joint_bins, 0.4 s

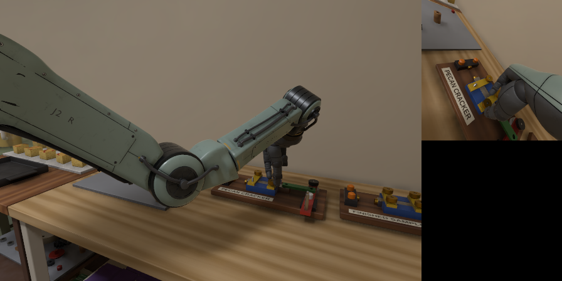R joints 34 45 70 32 -95 -54, 708 -281 71, 0 0 -100, 87 49 0, 20, tips 13 27 149, 20 79 150, 8 52 89, -13 48 80. Torso joints 577. Base. Camera -16 -432 362, 87 43 -24, 44 -90 0

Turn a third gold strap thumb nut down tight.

137 129 124 131 125 120 32 128 128 128 128 128 128 128 128 128 128 128 128 128 128 128 128
